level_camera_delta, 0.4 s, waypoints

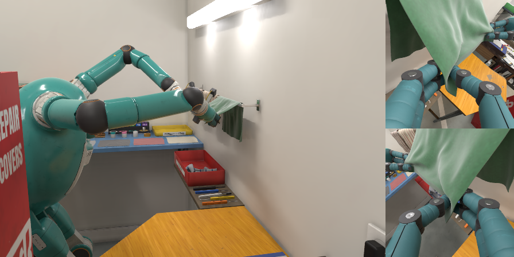R 62 210 1319, 28 41 87, 83 35 -43, 0, tips 0 -5 146, 12 4 147, -12 4 147. L 20 211 1533, 55 42 -72, -64 -34 -69, 0, tips 0 6 147, 12 -4 148, -12 -4 148. Base. Camera 1276, 0 18 98, 100 0 0

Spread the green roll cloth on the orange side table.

R470476494497500515500t500518490i500486493m500485493 L470476496498500516500t500481490i500515492m500515493
